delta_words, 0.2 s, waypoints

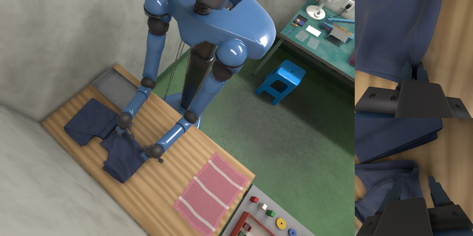R -271 1136 335, -20 98 -2, 66 16 74, 64. L -134 1148 192, -41 91 11, 65 21 73, 14. Base. Camera 1178, 7 93 36, 100 -8 0

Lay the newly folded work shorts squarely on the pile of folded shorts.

R down 16 tipaway 1 tipright 1 L down 1 tipaway 0 close 6 B500500500
